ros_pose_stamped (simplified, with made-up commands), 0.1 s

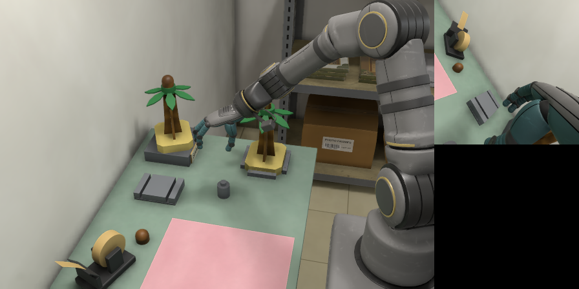R 460 -239 911, 20 -1 -98, 95 24 19, 53, tips 13 6 105, 18 72 105, 3 72 105. Base. Camera 205 640 1586, 22 -78 -59, -97 -25 -3
pose: {position: {x: 0.4603, y: -0.2388, z: 0.9113}, orientation: {x: 0.615, y: 0.783, z: 0.057, w: 0.081}}
gripper: {position: 0.0531}
thumb: {thumb_x: 0.0127, thumb_y: 0.0061, thumb_z: 0.1046}
index: {index_x: 0.0179, index_y: 0.0720, index_z: 0.1053}
middle: {middle_x: 0.0029, middle_y: 0.0716, middle_z: 0.1055}
base: {forward: 0.0000, left: 0.0000, turn_left: 0.000}

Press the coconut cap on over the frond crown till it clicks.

pose: {position: {x: 0.4999, y: -0.1750, z: 0.8851}, orientation: {x: 0.572, y: 0.812, z: 0.089, w: 0.081}}
gripper: {position: 0.0536}
thumb: {thumb_x: 0.0127, thumb_y: 0.0059, thumb_z: 0.1047}
index: {index_x: 0.0179, index_y: 0.0717, index_z: 0.1054}
middle: {middle_x: 0.0030, middle_y: 0.0713, middle_z: 0.1055}
